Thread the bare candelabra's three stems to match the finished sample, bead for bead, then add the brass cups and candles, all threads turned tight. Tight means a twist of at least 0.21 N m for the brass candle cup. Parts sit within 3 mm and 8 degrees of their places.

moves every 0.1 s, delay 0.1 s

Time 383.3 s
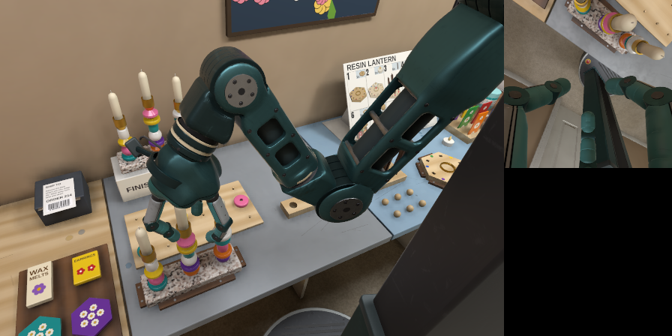C543 R481604323500600501586499550048t500468652i528516652m472516653e538596338

hold
hold
hold
hold
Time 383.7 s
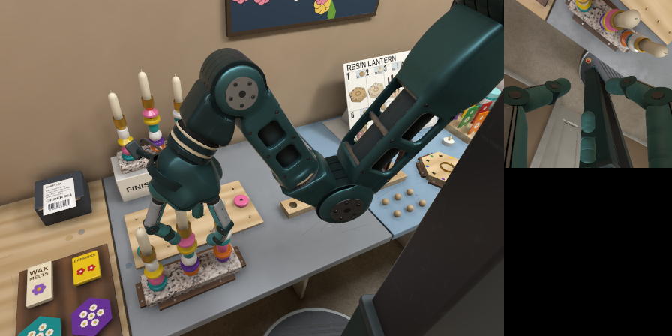C543 R481604323501600501586499550048t500468652i528516652m472516653e538596338

hold
hold
hold
hold
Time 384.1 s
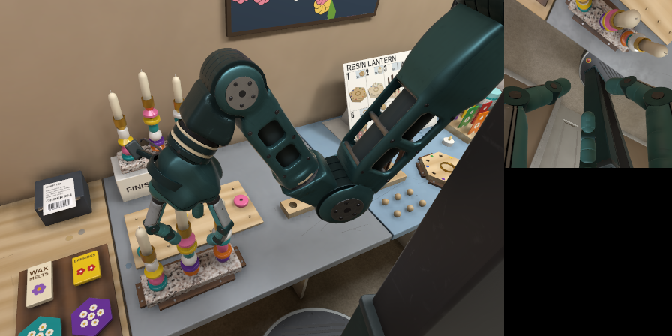C543 R481604323501600500586499550048t500468652i528516652m472516653e538596338

hold
hold
hold
hold
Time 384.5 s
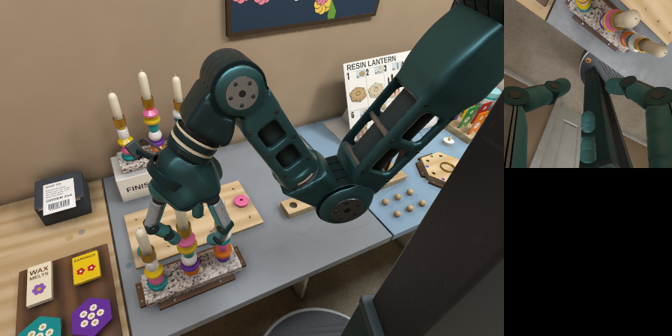C543 R481604323501600500586499550048t500468652i528516652m472516653e538596338

done
